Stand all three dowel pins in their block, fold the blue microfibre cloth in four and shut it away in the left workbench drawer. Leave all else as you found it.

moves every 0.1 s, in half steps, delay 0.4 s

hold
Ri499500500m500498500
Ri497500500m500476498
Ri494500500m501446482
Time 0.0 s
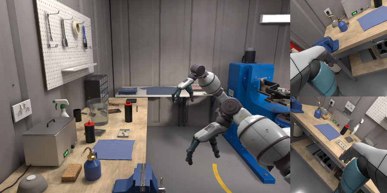C514 R570596606500600499403500474119t521486652i530630654m506630655e672616646 L563622454500600500597500525119t522514652i530370654m506370654e641621372

Ri493500499m502435454
Rm502455449
Rm502481465
hold
Rm500498492
Rm500500495
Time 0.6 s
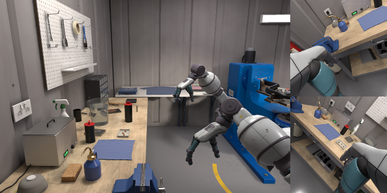C514 R570596606500600499403500474094t521486652i524628654m507573632e672616646 L563622454500600500597500525119t522514652i530370654m506370654e641621372

R500498500 L500498500
R500494500e502492499 L500494500e491508504
R500486500e504484498 L500486500e486512508
R502478499e504476498 L500478500e485506511
R503470501e506468498 L503470501e488494512
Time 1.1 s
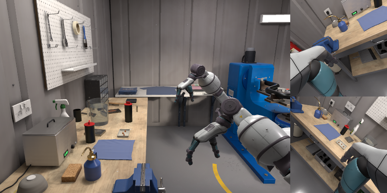C514 R570596606500600499403500474083t521486652i522626654m508554594e672616646 L563622454500600500597500525119t522514652i530370654m506370654e641621372

R503460501e507458497 L503460501e491484515
R503452501e508450494 L503454501e494478516
R503446501e508444494 L503446501e496472517
R503440501e510440493 L503440501e497466519
R503442501e511440495 L503442501e501462517
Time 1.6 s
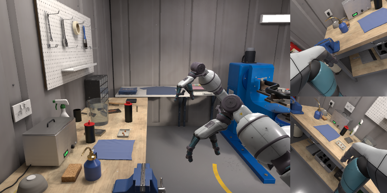C514 R570591606500600499403500474083t521486652i522626654m508554593e673611646 L563618454500600500597500525119t521514652i530370654m506370654e638622374

R503448501e512444497 L503448501e504462514
R502454499e511448500 L500454500498500501500e505464511
R500454500499500503500e512448502 L500456500e506462508
R500454500e513448501 L500454500e508460508
R503456501e511450500 L501456502e506464508
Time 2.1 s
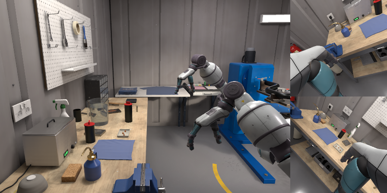C514 R571577606500600499403500474084t521486652i522626654m508554593e675596644 L564603455500600500597500525119t522514652i530370654m506370654e637614379

R502460499e509452501 L501458502e506466508
R500462500e509452501 L500462500e507466506
R498462501e509452501 L499460498e507466506
R500460500e509450501 L500458500e507464506
R500460500e509450501 L500460500e507464506
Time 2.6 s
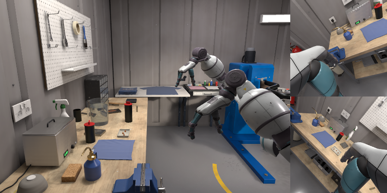C514 R571564606499600499403499474084t521486652i522626654m508554593e678582644 L564591455499600500597501525119t521514652i530370654m506370654e639604381

R500458500e509452501 L500460500e507464506
R500460500e507452501 L500462500e507466506
R500458500e509450501 L500458500e508464508
R500458500e508450499 L500458500e506464508
R500460500e506452498 L500460500e506466508
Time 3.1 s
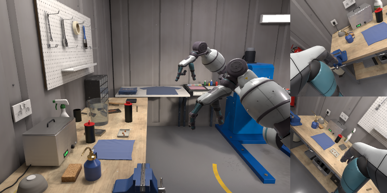C514 R571554606499600499403499474084t521486652i522626654m508554593e680569644 L564580455499600500597501525119t522514652i530370654m506370654e641594383

R500462500e506454499 L498462501e505466507
R498462501e506454499 L498462501e505466507
R498462501e504454500 L500462500e505468507
R499460498e504452498 L499460498e505466507
R499458498e506452498 L499460498e505466507
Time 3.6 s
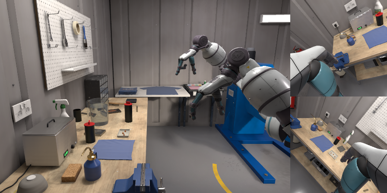C514 R571543606499600499404499474084t521486652i522626654m508554593e682556643 L564569455499600500597501525119t522514652i530370654m506370654e642585386

R500458500e505452496 L500460500e504466509
R498464501e504458498 L498464501e503470507
R498464501e502458499 L498464501e503470507
R497462499e502456499 L498460501e501468508
R499458498e503452497 L500458500e502466510
